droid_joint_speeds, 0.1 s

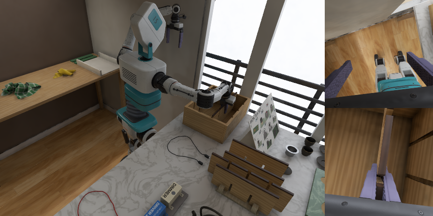R joints 25 101 -32 111 95 -62 6, 419 -477 100, 32 5 -95, 17 -98 1, 10. L joints 149 12 -121 65 147 -105 44, 429 96 434, 0 0 -100, 0 -100 0, 128. Torso joints 398. Base. Camera -735 -1066 982, 55 60 -59, 75 -66 4

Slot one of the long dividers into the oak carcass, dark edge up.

[-0.05, -0.04, -0.08, -0.01, -0.08, 0.11, 0.02, 1.00, -0.01, -0.01, 0.00, -0.01, 0.00, 0.00, 0.00, 0.00, 0.000, 0.000, 0.000, 0.00]
